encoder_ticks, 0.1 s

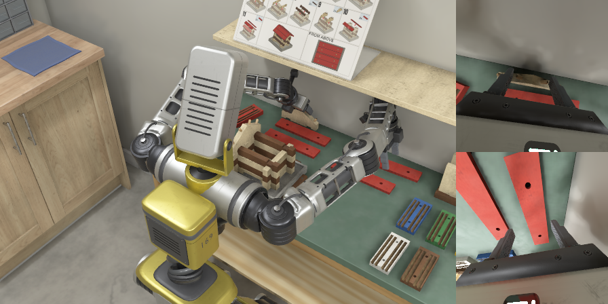R joints 99 17 -113 36 -83 89 -76, 622 -283 49, 2 -26 -97, 100 6 0, 75. L joints 104 16 -115 71 -106 52 65, 666 91 68, 64 0 -77, 0 -100 0, 73. Torso joints 329. Base. Camera -650 -665 1198, 57 48 -66, 62 -79 -4
3170,2242,764,2459,1099,3055,1180,75,3234,2235,735,2853,836,2645,2792,73,329,0,0,2048

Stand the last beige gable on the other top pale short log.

3170,2242,764,2458,1099,3055,1180,75,3234,2235,735,2853,836,2645,2792,33,329,0,0,2048
